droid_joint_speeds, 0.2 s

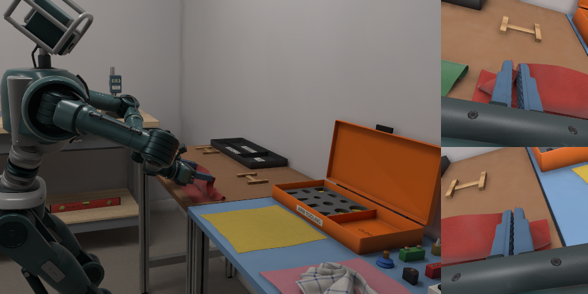R joints 73 38 -111 114 -13 -78 -70, 538 -132 74, 96 0 -29, 0 -100 -1, 2. L joints 78 18 -116 105 -4 -87 -65, 537 34 77, 96 -1 -29, -1 -100 0, 8. Torso joints 365. Base. Camera -1 -1504 526, 38 90 -23, 92 -38 3

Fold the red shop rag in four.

[0.27, 0.00, 0.20, -0.14, 0.57, 0.31, -0.28, 1.00, 0.23, 0.08, 0.22, -0.10, 0.44, 0.34, -0.27, 0.96, 0.000, 0.000, 0.000, 0.00]
